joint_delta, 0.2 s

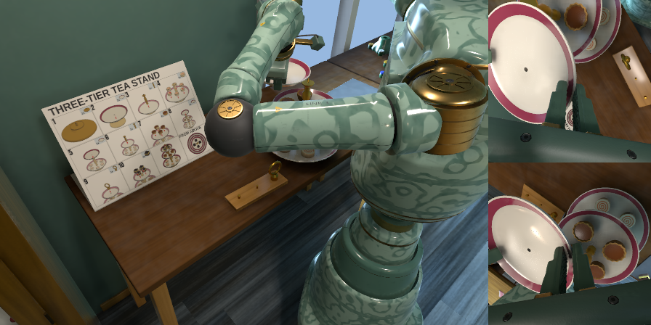R joints 105 59 -94 118 138 -86 73, 398 -174 305, -7 42 -90, 14 -89 -43, 9. L joints 88 24 -74 119 113 -96 -47, 372 -24 306, 8 -42 -91, -15 89 -42, 9. Torso joints 375. Base. Camera 181 754 752, 26 -70 -67, -94 -34 0

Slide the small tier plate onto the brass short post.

R510598502586517474493491 L528427471521478511601491
